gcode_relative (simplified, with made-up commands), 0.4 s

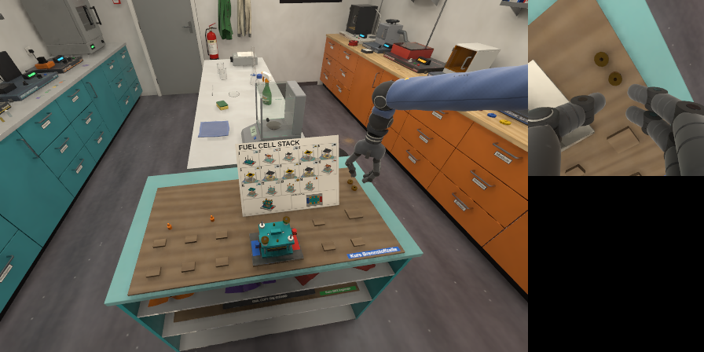R 834 -473 109, -1 0 -100, -52 -85 0, 26, tips 0 -25 177, 15 24 178, -15 24 178. Base. Head -4 42. Camera 141 -13 760, 74 -4 -67, -6 -100 0

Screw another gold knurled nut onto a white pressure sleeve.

G91 G1 X4.8 Y-1.7 Z-39.6 A0.0 B-0.3 C1.5 S26.1
